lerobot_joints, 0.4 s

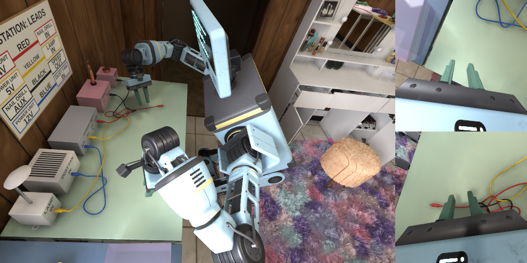R joints 139 31 -87 89 121 -90 -68, 522 -90 85, -26 31 -91, 78 62 -1, 30. L joints 155 79 -84 123 102 -109 63, 422 393 141, 18 6 -98, 31 -95 0, 30. Torso joints 213. Base. Camera 349 698 729, -10 -69 -72, -99 1 14
{"right_j1.pos": 138.9, "right_j2.pos": 31.4, "right_j3.pos": -86.6, "right_j4.pos": 89.5, "right_j5.pos": 121.2, "right_j6.pos": -90.2, "right_j7.pos": -67.6, "right_grip.pos": 27, "left_j1.pos": 155.1, "left_j2.pos": 78.6, "left_j3.pos": -84.2, "left_j4.pos": 122.8, "left_j5.pos": 102.5, "left_j6.pos": -108.9, "left_j7.pos": 63.2, "left_grip.pos": 27, "t1.pos": 212.6, "forward.pos": 0.0, "left.pos": 0.0, "turn_left.pos": 0.0}

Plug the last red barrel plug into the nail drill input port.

{"right_j1.pos": 136.8, "right_j2.pos": 31.9, "right_j3.pos": -85.0, "right_j4.pos": 90.9, "right_j5.pos": 122.4, "right_j6.pos": -101.5, "right_j7.pos": -91.2, "right_grip.pos": 27, "left_j1.pos": 155.4, "left_j2.pos": 78.8, "left_j3.pos": -85.2, "left_j4.pos": 123.0, "left_j5.pos": 102.2, "left_j6.pos": -108.4, "left_j7.pos": 63.1, "left_grip.pos": 27, "t1.pos": 215.7, "forward.pos": -0.1, "left.pos": 0.0, "turn_left.pos": 0.0}
